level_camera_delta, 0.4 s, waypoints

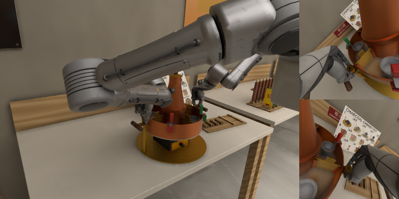R 265 405 1047, 0 100 -1, -35 0 93, 11, tips 15 31 134, 18 69 135, 7 48 68, -11 46 60. L -9 404 854, -1 100 -1, 35 0 -94, 9, tips 16 -34 134, 16 -70 135, 7 -47 69, -11 -46 61. Base. Camera 577, 1 34 94, 100 -3 0

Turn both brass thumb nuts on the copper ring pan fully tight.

R500500499501507499489t505539482i507462481m500500499r500500501 L501500501501506499491t503463483i507535483m500498499r500500500 B500500500
